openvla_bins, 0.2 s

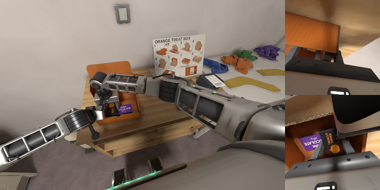R -178 76 556, 0 65 76, -98 16 -14, 55. L -244 107 531, -12 10 99, -98 16 -13, 9. Base. Head -15 50. Camera 517, 0 -64 -77

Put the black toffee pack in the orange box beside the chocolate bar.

127 132 133 128 128 128 123 128 128 128 128 128 128 0 128 128 128 128 128
